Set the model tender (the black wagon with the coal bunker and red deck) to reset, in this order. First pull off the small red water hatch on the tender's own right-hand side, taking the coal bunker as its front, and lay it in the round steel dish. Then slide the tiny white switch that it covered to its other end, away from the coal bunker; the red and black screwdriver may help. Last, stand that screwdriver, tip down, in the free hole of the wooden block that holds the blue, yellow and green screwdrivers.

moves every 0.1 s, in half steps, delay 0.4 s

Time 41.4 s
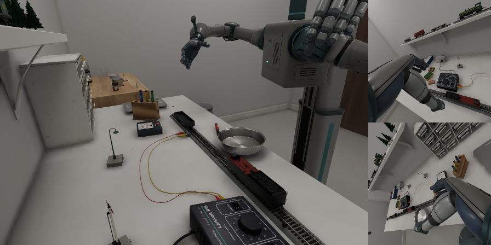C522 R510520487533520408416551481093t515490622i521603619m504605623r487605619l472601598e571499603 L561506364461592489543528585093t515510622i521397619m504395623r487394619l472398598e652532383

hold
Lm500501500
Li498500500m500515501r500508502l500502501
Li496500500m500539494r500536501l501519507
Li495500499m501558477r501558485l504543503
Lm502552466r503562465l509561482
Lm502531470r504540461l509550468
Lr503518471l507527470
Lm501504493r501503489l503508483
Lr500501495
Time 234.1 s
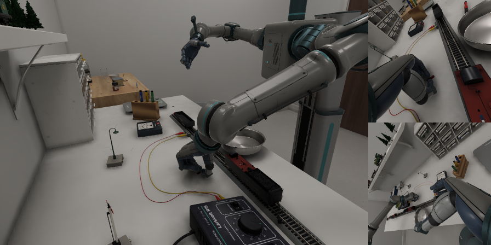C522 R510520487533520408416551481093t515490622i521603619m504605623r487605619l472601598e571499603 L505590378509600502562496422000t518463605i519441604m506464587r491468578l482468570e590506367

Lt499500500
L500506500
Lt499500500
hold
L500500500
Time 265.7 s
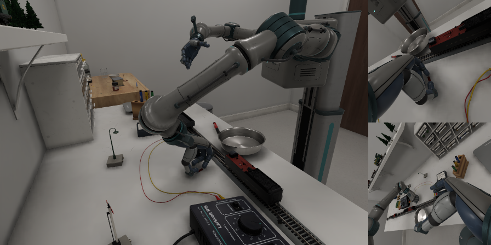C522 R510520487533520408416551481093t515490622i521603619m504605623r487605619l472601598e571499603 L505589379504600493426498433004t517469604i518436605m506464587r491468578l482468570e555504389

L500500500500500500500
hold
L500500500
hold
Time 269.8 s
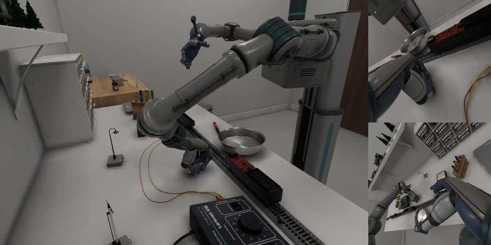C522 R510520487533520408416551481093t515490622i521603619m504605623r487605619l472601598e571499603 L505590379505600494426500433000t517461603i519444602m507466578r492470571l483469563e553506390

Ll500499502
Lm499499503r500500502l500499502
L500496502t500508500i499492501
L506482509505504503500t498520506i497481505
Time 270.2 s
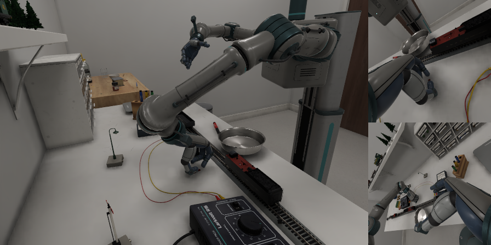C522 R510520487533520408416551481093t515490622i521603619m504605623r487605619l472601598e571499603 L505588379505600494426500433002t517468604i518437605m507465583r491469575l482468567e554505389

L509472517507508507500t498518508i497482507l500500502
L511476518508508509500
L511486516507506507500t499506503i499494504l500500501
L506494509505504503500
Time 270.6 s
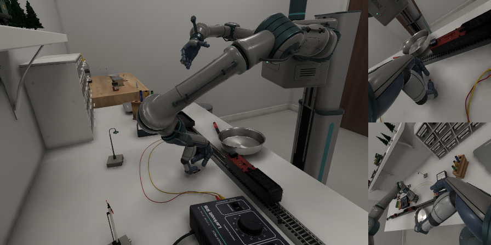C522 R510520487533520408416551481093t515490622i521603619m504605623r487605619l472601598e571499603 L505586380505600495425500434014t517475605i517429606m506464586r491469578l482467569e555503388

Ll501500501
hold
hold
Li505505502
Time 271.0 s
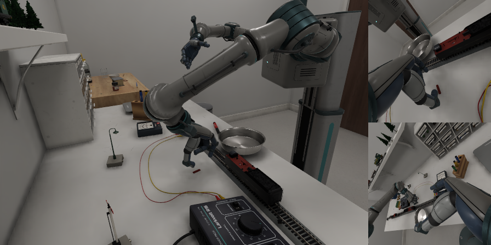C522 R510520487533520408416551481093t515490622i521603619m504605623r487605619l472601598e571499603 L507583384499600500422499438034t515489612i515416613m506464587r491469578l481467570e560499385

hold
Li504505502
Li504505502
Li504505502
Li503505502
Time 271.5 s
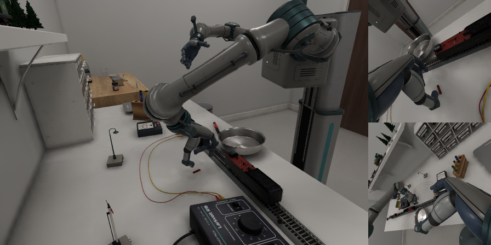C522 R510520487533520408416551481093t515490622i521603619m504605623r487605619l472601598e571499603 L507583384499600500422499438034t515489612i516416614m506464587r491469579l482468571e559499385

Li501505501
Li500505501
Li500505501
Li499505501
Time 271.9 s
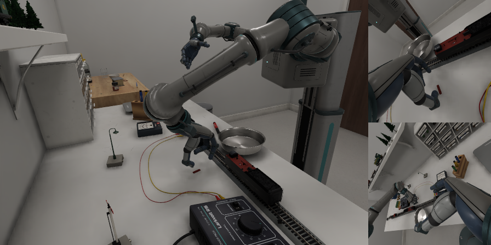C522 R510520487533520408416551481093t515490622i521603619m504605623r487605619l472601598e571499603 L507583384499600500422499438030t515489612i523424617m506464587r491469579l482468571e559499385

Li499505501
Li499505500
Li500505500
Li500505500
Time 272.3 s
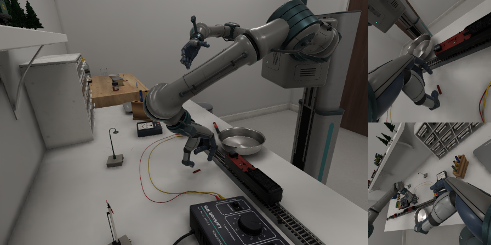C522 R510520487533520408416551481093t515490622i521603619m504605623r487605619l472601598e571499603 L507583384499600500422499438028t515489612i523429618m506464587r491469579l482468571e559499385

Li500505500
Li499505500
Li499505500
Li499505500
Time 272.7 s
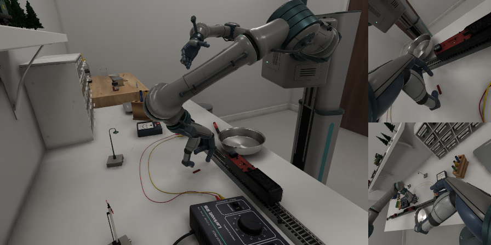C522 R510520487533520408416551481093t515490622i521603619m504605623r487605619l472601598e571499603 L507583384499600500422499438024t515489612i522436619m506464587r491469579l482468571e559499385

Li500505499
Li500506499
Li500507498
Li499507498
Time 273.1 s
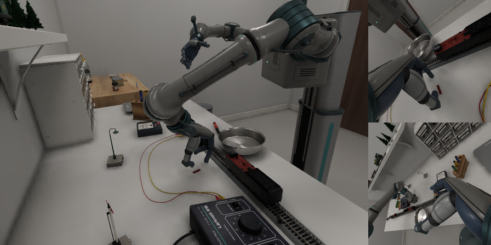C522 R510520487533520408416551481093t515490622i521603619m504605623r487605619l472601598e571499603 L507583384499600500422499438021t515489612i522442619m506464587r491469579l482468571e559499385

Li499508497
Li499508497
hold
hold
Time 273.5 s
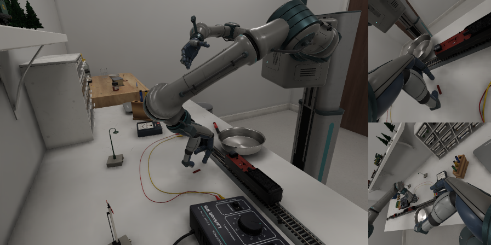C522 R510520487533520408416551481093t515490622i521603619m504605623r487605619l472601598e571499603 L507583384499600500422499438018t515489612i521450617m506464587r491469579l482468571e559499385

hold
L498506500
L496512503
L496512503
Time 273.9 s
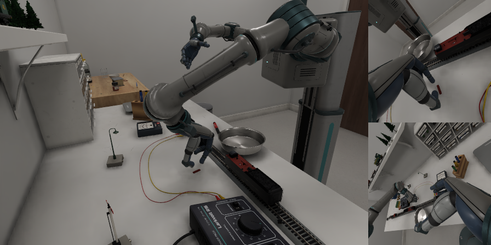C522 R510520487533520408416551481093t515490622i521603619m504605623r487605619l472601598e571499603 L507583384499600500422499438014t515489612i520458614m506464587r491469579l482468571e559499385

L498512500
hold
L500504500
hold
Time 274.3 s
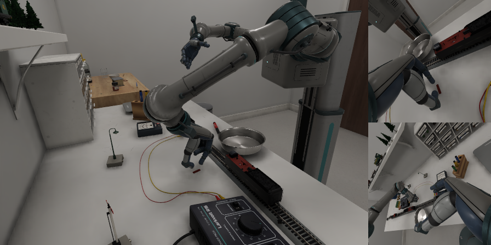C522 R510520487533520408416551481093t515490622i521603619m504605623r487605619l472601598e571499603 L507584384500600500422500438013t515489612i520459614m506464587r491469579l482468571e559500385

hold
hold
hold
hold
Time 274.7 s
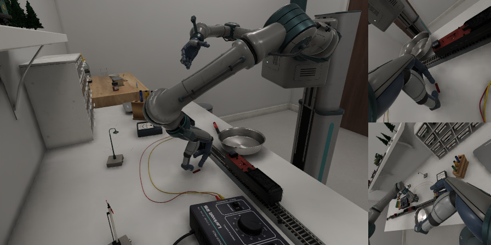C522 R510520487533520408416551481093t515490622i521603619m504605623r487605619l472601598e571499603 L506586384499600500422499438013t515489612i520459614m506464587r491469579l482468571e558501386

L500502500
L500504498
L500506498
L500506500
L500506500
hold
L500502500
L500504500
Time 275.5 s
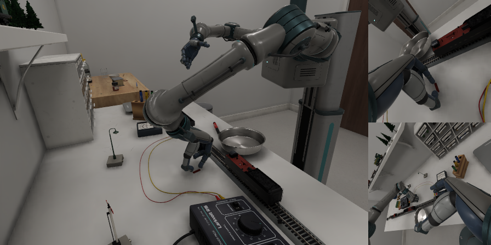C522 R510520487533520408416551481093t515490622i521603619m504605623r487605619l472601598e571499603 L506587384499600500422500438013t515489612i520459614m506464587r491469579l482468571e558501386

hold
L500502500i500499500
L500500500
hold
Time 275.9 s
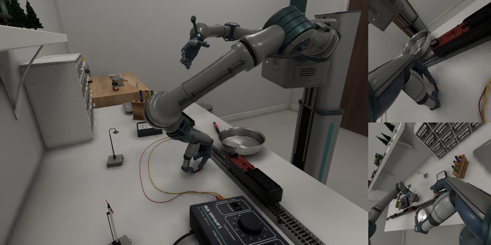C522 R510520487533520408416551481093t515490622i521603619m504605623r487605619l472601598e571499603 L506588384499600500422499438013t515489612i520459614m506464587r491469579l482468571e558502386

hold
hold
hold
hold
L500502500
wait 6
L500504498
hold
L500502500502500498500
hold
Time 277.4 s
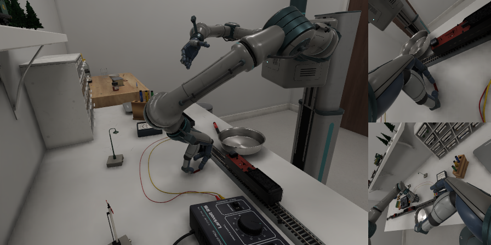C522 R510520487533520408416551481093t515490622i521603619m504605623r487605619l472601598e571499603 L507588384499600500422499438013t515489612i520458614m506464587r491469579l482468571e558502386

hold
hold
Lt501499501
Lt502495501
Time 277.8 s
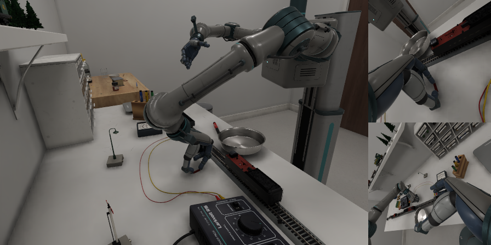C522 R510520487533520408416551481093t515490622i521603619m504605623r487605619l472601598e571499603 L507588384500600500422500438013t515489612i520459613m506464587r491469579l482468571e557502386

hold
Lt502495501
L500504500500500500500t502495501
Li500501500
Lt503498500i500502499
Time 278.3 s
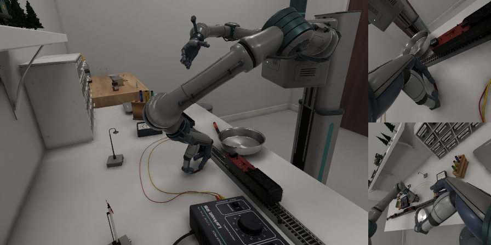C522 R510520487533520408416551481093t515490622i521603619m504605623r487605619l472601598e571499603 L506588384500600500422500438011t516487613i520458614m506464587r491469579l482468571e557502386

Lt505500499
Lt506500499
Lt505499500
Lt501498500
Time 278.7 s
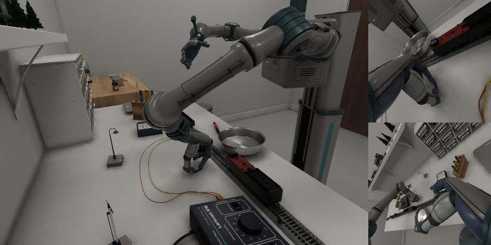C522 R510520487533520408416551481093t515490622i521603619m504605623r487605619l472601598e571499603 L506587384499600500422500438008t518483615i520456615m506464587r491469579l482468571e557502386

L502506498t498499500i500501499
hold
L504506497496500503500t498499500
L504508499495500507500
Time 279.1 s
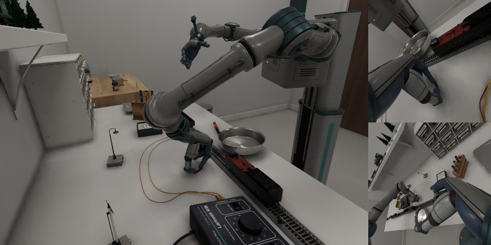C522 R510520487533520408416551481093t515490622i521603619m504605623r487605619l472601598e571499603 L506587384500600500422500438009t522485614i521457614m506464587r491469579l482468571e557502386

L502508500493500509500
L502508500493500509500
hold
Lt499498499
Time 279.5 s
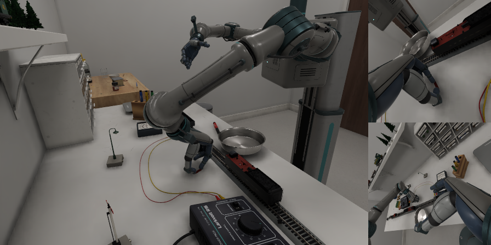C522 R510520487533520408416551481093t515490622i521603619m504605623r487605619l472601598e571499603 L506588384498600498422497438010t520485614i521457614m506464587r491469579l482468571e559501385

L500506498500500500500i500499501
hold
hold
L500504498
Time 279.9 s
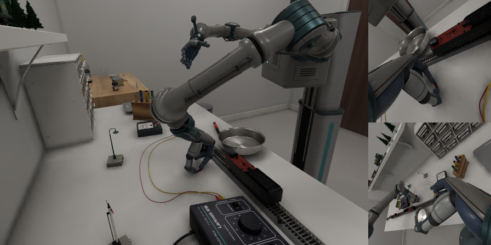C522 R511520487533520408416551481093t515490622i521603619m504605623r487605619l472601598e571499603 L507588384492600495422491438010t520486615i521458613m506464587r491469579l482468571e562499383

hold
hold
L500502500
hold
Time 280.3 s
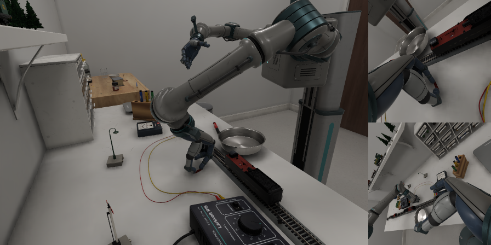C522 R510520487533520408416551481093t515490622i521603619m504605623r487605619l472601598e571499604 L507588384492600494422490438010t519486614i520458614m506464587r491469579l482468571e562499383

L500500500
hold
L500500500t501499500
L500498500
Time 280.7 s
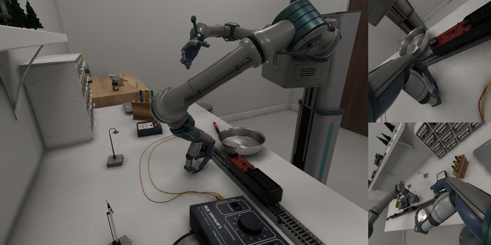C522 R510520487533520408416551481093t515490622i521603619m504605623r487605619l472601598e571499603 L507588384492600494422491438010t519485614i521457614m506464587r491469579l482468571e562499383

L500496500
L500494500
L500494500
hold
